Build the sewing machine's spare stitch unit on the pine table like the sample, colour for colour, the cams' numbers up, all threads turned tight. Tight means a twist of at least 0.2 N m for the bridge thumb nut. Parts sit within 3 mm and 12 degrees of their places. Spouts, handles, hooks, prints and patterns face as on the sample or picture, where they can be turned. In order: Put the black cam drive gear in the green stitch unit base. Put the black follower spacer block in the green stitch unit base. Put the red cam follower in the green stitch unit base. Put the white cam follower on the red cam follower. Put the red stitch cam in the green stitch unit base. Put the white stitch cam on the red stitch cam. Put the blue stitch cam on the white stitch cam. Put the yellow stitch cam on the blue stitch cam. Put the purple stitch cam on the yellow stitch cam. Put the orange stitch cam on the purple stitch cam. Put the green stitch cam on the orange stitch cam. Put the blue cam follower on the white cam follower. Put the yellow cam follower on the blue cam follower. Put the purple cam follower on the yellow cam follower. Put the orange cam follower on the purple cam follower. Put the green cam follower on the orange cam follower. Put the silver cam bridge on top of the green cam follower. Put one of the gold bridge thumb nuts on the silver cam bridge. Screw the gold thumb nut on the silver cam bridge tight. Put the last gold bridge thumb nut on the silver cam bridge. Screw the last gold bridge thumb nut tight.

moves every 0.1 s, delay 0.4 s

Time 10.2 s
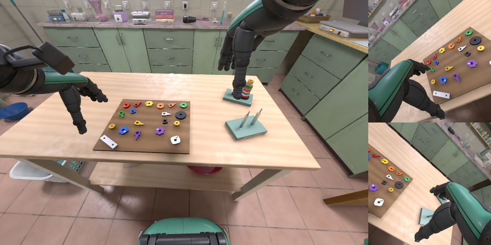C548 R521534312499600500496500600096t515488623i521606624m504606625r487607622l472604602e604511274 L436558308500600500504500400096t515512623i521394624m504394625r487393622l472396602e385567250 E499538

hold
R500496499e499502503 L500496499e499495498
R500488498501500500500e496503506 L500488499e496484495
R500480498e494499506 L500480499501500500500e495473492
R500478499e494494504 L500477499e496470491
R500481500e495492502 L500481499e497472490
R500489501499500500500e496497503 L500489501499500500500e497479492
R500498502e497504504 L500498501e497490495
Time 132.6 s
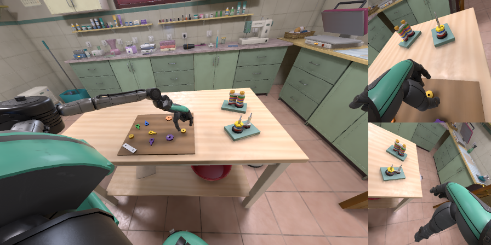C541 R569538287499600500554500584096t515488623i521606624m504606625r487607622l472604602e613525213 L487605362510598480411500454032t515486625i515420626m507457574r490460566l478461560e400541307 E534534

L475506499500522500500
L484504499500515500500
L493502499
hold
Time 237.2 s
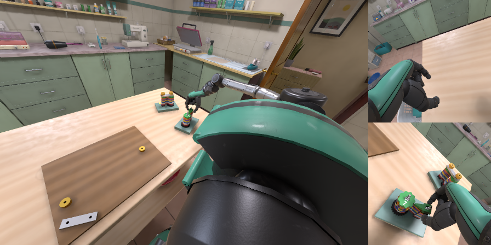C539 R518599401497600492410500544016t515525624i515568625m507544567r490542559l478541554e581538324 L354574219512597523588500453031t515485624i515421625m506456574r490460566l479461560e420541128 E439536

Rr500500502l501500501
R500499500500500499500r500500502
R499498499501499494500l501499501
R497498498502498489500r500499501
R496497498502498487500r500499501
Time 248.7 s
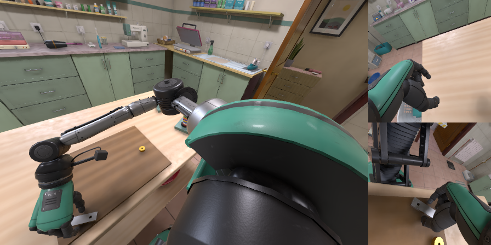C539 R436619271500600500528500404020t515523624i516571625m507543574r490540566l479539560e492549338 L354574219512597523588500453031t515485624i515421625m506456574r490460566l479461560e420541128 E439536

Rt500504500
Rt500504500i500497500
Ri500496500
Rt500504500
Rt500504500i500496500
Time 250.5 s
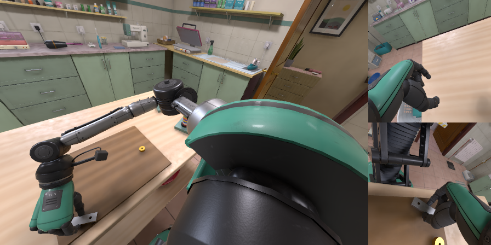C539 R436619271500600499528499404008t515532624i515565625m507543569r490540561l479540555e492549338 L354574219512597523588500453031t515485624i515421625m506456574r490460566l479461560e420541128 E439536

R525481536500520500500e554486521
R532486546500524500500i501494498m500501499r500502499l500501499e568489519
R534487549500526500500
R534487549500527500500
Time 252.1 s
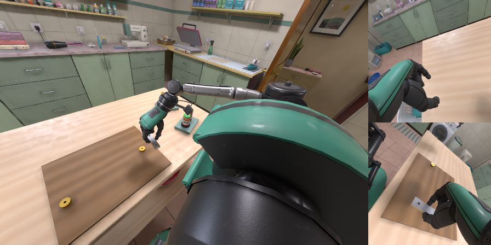C539 R478596337500600500419499441008t515532624i515565625m507544564r490543557l478541552e573538331 L354574219512597523588500453031t515485624i515421625m506456574r490460566l479461560e420541128 E439536

R533487549500527499500e509499488
R534490550500527500500e506500492
R533493550501527500500e505499493
R533496548501526500500
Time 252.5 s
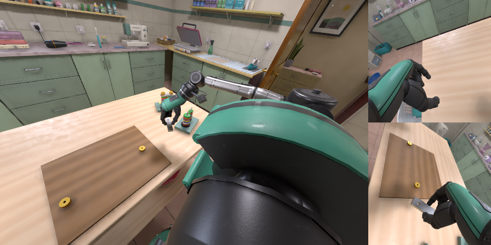C539 R492590358500600500403500477008t515532624i515565625m507544564r490543557l478541552e584537321 L354574219512597523588500453031t515485624i515421625m506456574r490460566l479461560e420541128 E439536

R530500545500524499500
R523505536500519499500
R516510526501514499500
R509508513501508500500
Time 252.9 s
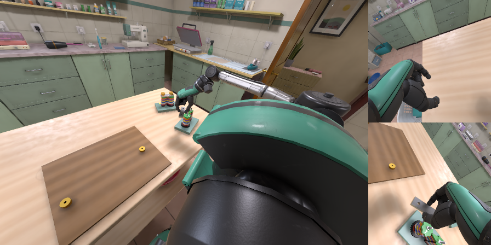C539 R506586380500600500401500517008t515532624i515565625m507544564r490543557l478541552e587537317 L354574219512597523588500453031t515485624i515421625m506456574r490460566l479461560e420540128 E439536

hold
hold
hold
hold
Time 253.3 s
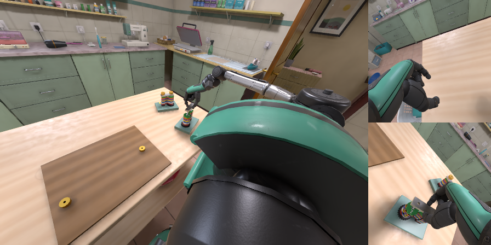C539 R515589394500600499409500542008t515532624i515565625m507544564r490543557l478541552e586535317 L354574219512597523588500453031t515485624i515421625m506456574r490460566l479461560e420541128 E439536

R500500500
R499501500
R499503501500499500500
R498505501500498500500
R499505501
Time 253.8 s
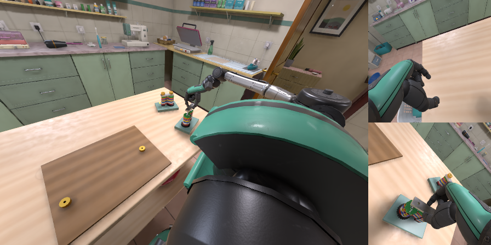C539 R515589394500600500410500543008t515532624i515565625m507544564r490543557l478541552e587535317 L354574219512597523588500453031t515485624i515421625m506456574r490460566l479461560e420541128 E439536

R499505500
R500505499
R500504499
R500499500
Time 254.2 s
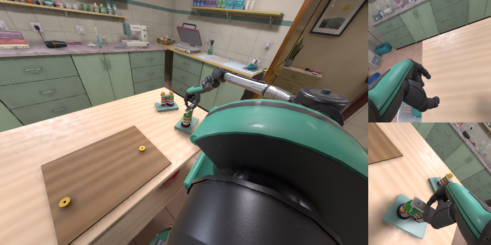C539 R515590394500600500409500542008t515532624i515565625m507544564r490543557l478541552e586536318 L354574219512597523588500453031t515485624i515421625m506456574r490460566l479461560e420541128 E439536

hold
hold
hold
hold
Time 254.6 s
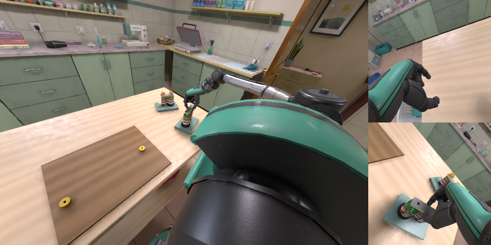C539 R515592394500600500409500541008t515532624i515564625m507544564r490543557l478541552e586536318 L354574219512597523588500453031t515485624i515421625m506456574r490460566l479461560e420541128 E439536

R500499500
hold
R499500499
R499501499
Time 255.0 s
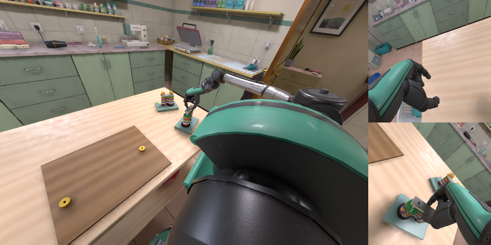C539 R515592394500600500409500541008t516531624i515564625m507544564r490543557l478541552e586536318 L354574219512597523588500453031t515485624i515421625m506456574r490460566l479461560e420541128 E439536

R499502499
R500502500
R500502501
hold
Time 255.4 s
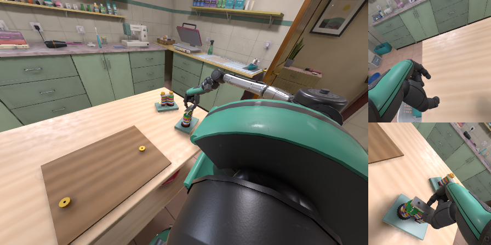C539 R515592394500600500409500541008t516531624i515564625m507544564r490543557l478541552e586536318 L354574219512597523588500453031t515485624i515421625m506456574r490460566l479461560e420541128 E439536

hold
hold
R501500500
hold
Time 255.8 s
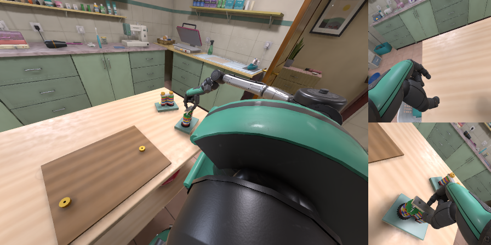C539 R515592395500600500409500541008t516531624i515564625m507544564r490543557l478541552e586536318 L354574219512597523588500453031t515485624i515421625m506456574r490460566l479461560e420541128 E439536

hold
R501500500
R501501499
R500501499
R499501499
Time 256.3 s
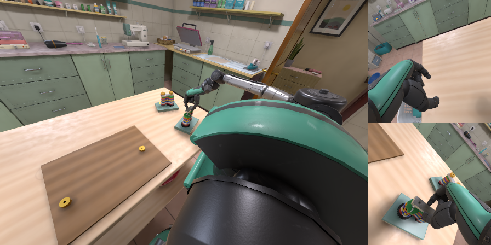C539 R515592394500600500409500541008t516531624i515564625m507544564r490543557l478541552e586536318 L354574219512597523588500453031t515485624i515421625m506456574r490460566l479461560e420541128 E439536

hold
R499501500
hold
hold
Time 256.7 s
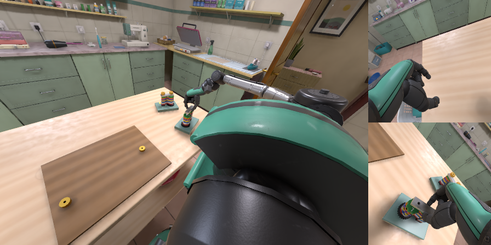C539 R515593394500600500409500541008t516532624i515564625m507544564r490543557l478541552e586536318 L354574219512597523588500453031t515485624i515421625m506456574r490460566l479461560e420541128 E439536

hold
R500499501
R500499501500500499500
R500501501
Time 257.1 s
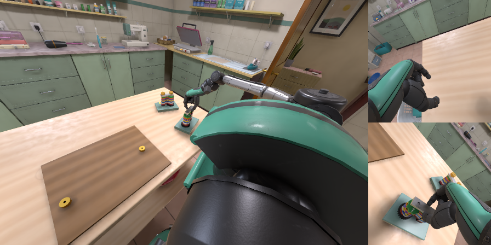C539 R515593394500600500409500541008t516531624i515564625m507544564r490543557l478541552e586536318 L354574219512597523588500453031t515485624i515421625m506456574r490460566l479461560e420541128 E439536

R500503500
R500506500
R500507500
R500506500
R500504500t500505499i501496499
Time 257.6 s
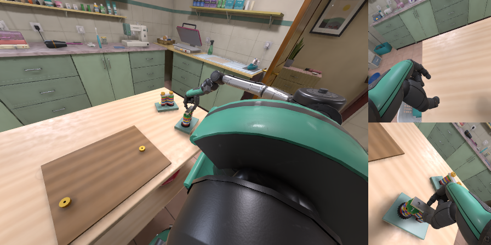C539 R515594395501600500409501541008t516531624i515564625m507544564r490543557l478541552e585536319 L354574219512597523588500453031t515485624i515421625m506456574r490460566l479461560e420541128 E439536

Rt500502500i500499500
Rt500499500i500501500
Rt500499500i500501500
Rt500498500i500502500
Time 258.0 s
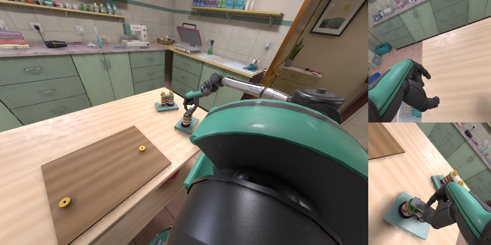C539 R515596394501600500409501541008t516531624i515564625m507544564r490543557l478541552e585536319 L354574219512597523588500453031t515485624i515421625m506456574r490460566l479461560e420541128 E439536

Rt500498500i500503500
Rt500497500
Rt500496500i500501500m500499503r500500502l500499502
Ri500501500m500500506r500500504l500500503
Rt500497500m499500506r500498506l500499503
Rm499500506r500498505
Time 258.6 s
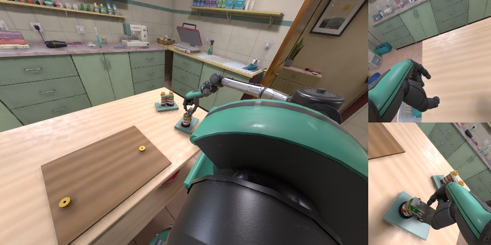C539 R515597394501600500409501541012t515529624i515567625m507544564r490543557l478541552e585536319 L354574219512597523588500453031t515485624i515421625m506456574r490460566l479461560e420541128 E439536

Ri500501500m500499504r500500502l501498503
Rm500500502r500500502l501498503
Rm500500502r500500502l501499503
hold
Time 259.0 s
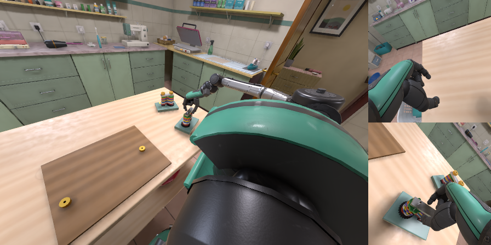C539 R515597394501600500409501541017t515525624i515569625m507544569r490542561l478541555e585536319 L354574219512597523588500453031t515485624i515421625m506456574r490460566l479461560e420541128 E439536

R500498500r500499501l500500501
R500488500l500500501
R500477500
R500471500
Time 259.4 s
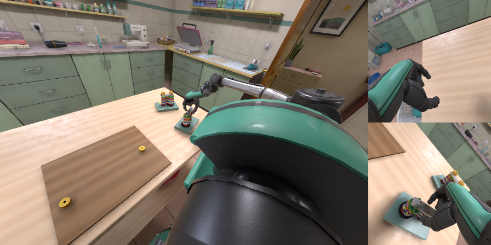C539 R515597394501600500409501541018t515524624i515570625m506543573r490541565l479538558e585536319 L354574219512597523588500453031t515485624i515421625m506456574r490460566l479461560e420541128 E439536

R500472500
R500483500
hold
hold
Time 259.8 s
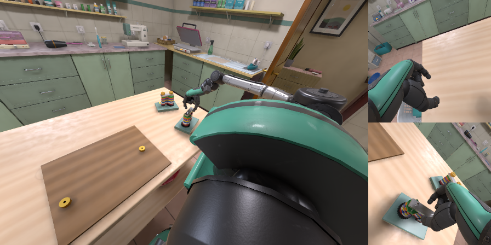C539 R515592394501600500409500541018t515524624i515570625m506543574r490540566l479538559e586535318 L354574219512597523588500453031t515485624i515421625m506456574r490460566l479461560e420541128 E439536

hold
Rt500499500i500502501
Rt500492501i501510502m499501509
Rt500479502i501521502m498514535
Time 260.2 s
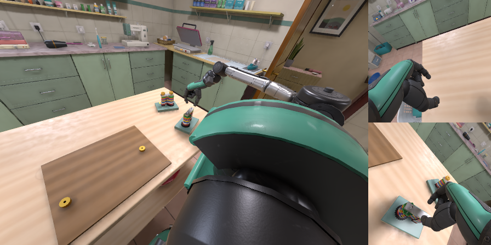C539 R515584395501600500409501541018t515524624i515570625m506543574r490540566l479539559e586534318 L354574219512597523588500453031t515485624i515421625m506456574r490460566l479461560e420541128 E439536

Rt500471500i504528499m498537547
Rt500473497i506524497m499558538
Ri506515497m502543516
Rt500492498i505506499m502528503
Rm502512499
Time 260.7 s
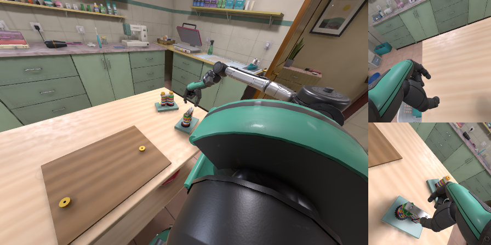C539 R515584395501600500409501541033t515515626i516581627m505544588r490540566l479539559e586534318 L354574219512597523588500453031t515485624i515421625m506456574r490460566l479461560e420541128 E439536

Ri501500500
R499500499t500502500i500496501m500499499
R493503492500499500500t500507501i500490501m500492500
R484508482500497500500t500512501i500486501m500487500
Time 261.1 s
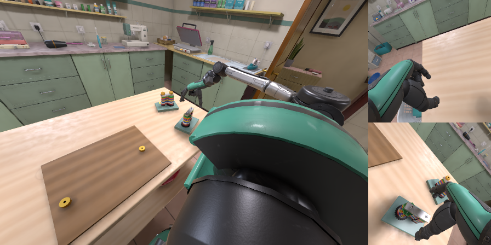C539 R515584395501600500409501541096t515489623i523606624m506599626r490540566l479539559e586534318 L354574219512597523588500453031t515485624i515421625m506456574r490460566l479461560e420541128 E439536

R474513473500496500500t500515501i500488500m500487500
R467516465500496500500t500514500i500489499m500488500
R463519460500496500500t500513500i500489500m500488500e500500500
R461520458500495501500t500514500i500488500m500488500
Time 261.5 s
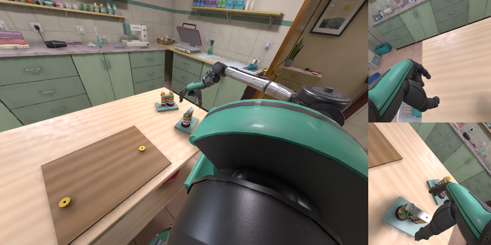C539 R514585393501600500409501541096t515491623i524600625m506603625r490540566l479539559e586534318 L354574219512597523588500453031t515485624i515421625m506456574r490460566l479461560e420541128 E439536

R460520458500495501500t500512500i500489500m500488500
R460521457500495500500t500504500i500495500m500495500
R460521457500495500500t500502500i500497500m500495500
R460520457499495501500t500499500i500499500m500499500e484503519
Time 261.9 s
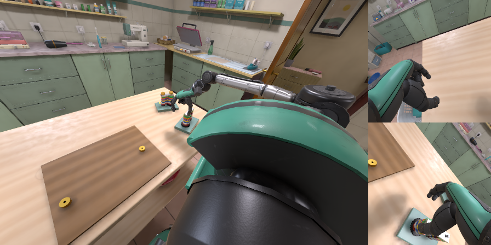C539 R501592379501600500406501535062t515508624i524584625m506586625r490540566l479539559e586533317 L354574219512597523588500453031t515485624i515421625m506456574r490460566l479461560e420541128 E439536

R461519458499495501500t500504500i500497500m500498500r500500499l500501499e481507521
R463518461500495500500t500502500i500499500r500500501l500501500e478507523
R469516466500496500500t500503500i500498500m500498500r500501500e477507521
R475513473500497500500t500501500i500501500m500499500r500500501
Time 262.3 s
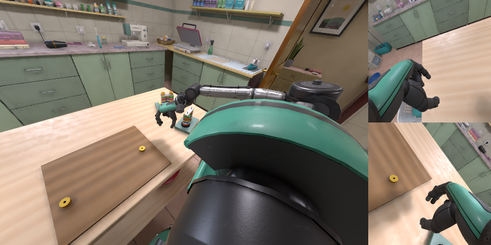C539 R484601360501600500404501528043t515517624i524575625m506576625r490540566l479539559e582532322 L354574219512597523588500453031t515485624i515421625m506456574r490460566l479461560e420541128 E439536

R485508484500498501500
Ri500501500
hold
R501499500500500500500
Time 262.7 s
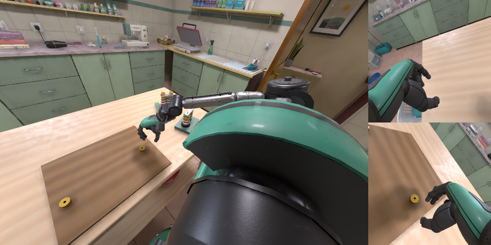C539 R469609343501600500402501521039t515520624i524573625m506574625r490540566l479539559e573535332 L354574219512597523588500453031t515485624i515421625m506456574r490460566l479461560e420541128 E439536

hold
R499500500
R496505499
R492511497
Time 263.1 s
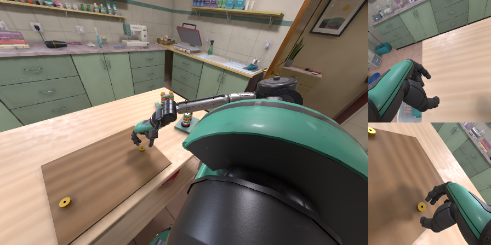C539 R465611339500600500402500519038t515520624i524574625m506573625r490540566l479539559e570536334 L354574219512597523588500453031t515485624i515421625m506456574r490460566l479461560e420541128 E439536

R493514497
R496514498
R499511499
R500507499
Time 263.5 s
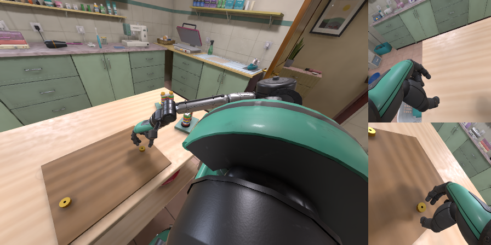C539 R464612339500600500402500519038t515520624i524574625m506573625r490540566l479539559e569536335 L354574219512597523588500453031t515485624i515421625m506456574r490460566l479461560e420541128 E439536

R500503500
hold
hold
Rt500504500i500496500m500496500
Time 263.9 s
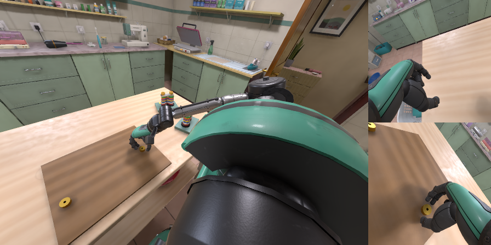C539 R462618338500600500402500519038t515520624i524574625m506573625r490540566l479539559e565537337 L354574219512597523588500453031t515485624i515421625m506456574r490460566l479461560e420541128 E439536

Rt500505500i500495500
Rt500505500i500495500m500496500
Rt500504500i500495500m500496500
Rt500504500i500495500m500496500
Rt500504500i500495500m500496500
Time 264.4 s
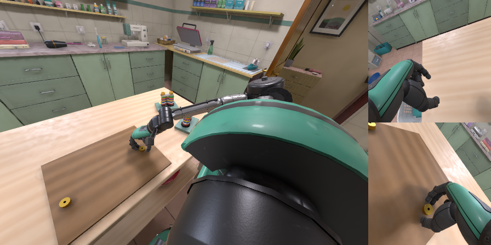C539 R462619338500600500402500519037t515521624i524573625m506572625r490540566l479539559e565538337 L354574219512597523588500453031t515485624i515421625m506456574r490460566l479461560e420541128 E439536

Rt500504500i500495500m500496500
Rt500499500i500499500m500495500
Rt500503499i500498499m500499499
Rt501511497i499496498m500498498r500500498l500500499
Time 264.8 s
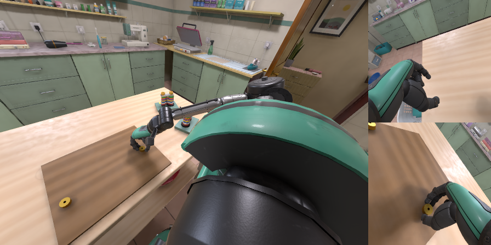C539 R462618338500600500402500519025t515527624i524566625m506567625r490540566l479539559e565538337 L354574219512597523588500453031t515485624i515421625m506456574r490460566l479461560e420541128 E439536

Rt501517495i499493498m500496498r500500497l501500497
Rm500494498r500500497
Rr500500497
Ri498492497m500493497r500500497l500500498
